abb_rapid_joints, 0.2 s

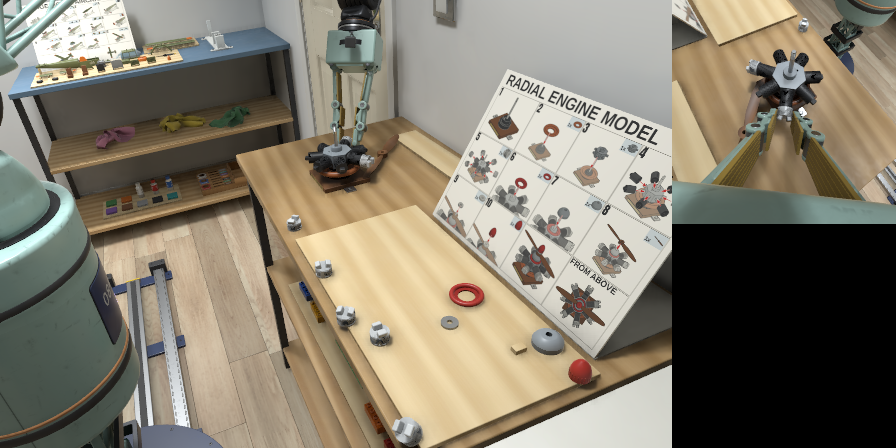R joints -31 59 82 -11 69 167, 703 334 866, -32 -40 -86, -78 63 0, 29. Torso joints 166. Camera 292 -753 1353, 26 80 -53, 93 -36 -9
MoveAbsJ [-31.0,58.9,81.8,-11.1,69.1,166.6], vmax, fine, tool0;
g_MoveTo 28.8;
Set_torso [165.5];

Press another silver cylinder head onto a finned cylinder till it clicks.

MoveAbsJ [-31.0,58.9,82.0,-11.1,69.0,166.6], vmax, fine, tool0;
g_MoveTo 36.2;
